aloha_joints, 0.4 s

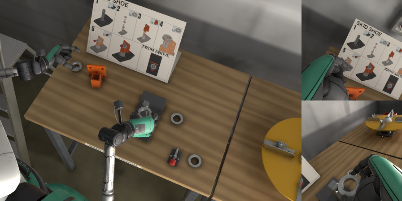R joints 15 13 -18 127 -15 -87 92, 522 -162 198, 61 38 -70, 53 -85 0, 30, tips 15 16 124, 13 77 125, 6 45 63, -10 43 56, -22 42 51. L joints 35 66 -46 118 17 -41 130, 564 205 194, 55 -67 -49, -76 -65 3, 51, tips 15 -2 124, 15 -92 125, 6 -44 74, -10 -40 66, -21 -39 60. Torso joints 333. Base. Camera 48 -449 1344, 41 23 -88, 57 -82 5
[0.612, 1.152, -0.794, 2.062, 0.299, -0.722, 2.277, 0.53, 0.015, -0.002, 0.124, 0.015, -0.092, 0.125, 0.006, -0.044, 0.074, -0.010, -0.040, 0.066, -0.021, -0.039, 0.060, 0.257, 0.225, -0.323, 2.217, -0.260, -1.521, 1.599, 0.31, 0.015, 0.016, 0.124, 0.013, 0.077, 0.125, 0.006, 0.045, 0.063, -0.010, 0.043, 0.056, -0.022, 0.042, 0.051, 0.333, 0.000, 0.000, 0.000]

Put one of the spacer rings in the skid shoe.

[0.584, 1.171, -0.857, 1.861, 0.350, -0.586, 2.124, 0.53, 0.014, -0.001, 0.124, 0.015, -0.091, 0.125, 0.006, -0.044, 0.074, -0.010, -0.040, 0.066, -0.021, -0.039, 0.060, 0.260, 0.225, -0.321, 2.215, -0.255, -1.523, 1.596, 0.16, 0.017, 0.045, 0.117, 0.018, 0.048, 0.118, 0.006, 0.045, 0.063, -0.010, 0.043, 0.056, -0.021, 0.042, 0.051, 0.332, 0.000, 0.000, 0.000]
